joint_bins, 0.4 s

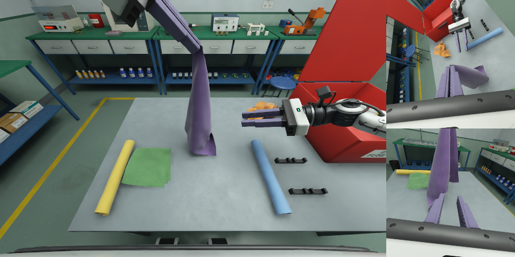R joints 77 75 -91 100 -23 45 -87, 490 -193 970, 28 89 -36, 95 -30 0, 34. L joints 119 35 -87 91 -57 65 -47, 496 -1 1206, 23 -66 -71, -90 13 -41, 2. Torso joints 332. Base. Head 0 48. Camera 149 0 1300, 67 0 -74, 0 -100 0

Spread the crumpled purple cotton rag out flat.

113 127 132 125 146 129 103 63 130 119 132 117 127 142 71 0 128 128 128 128 128 128
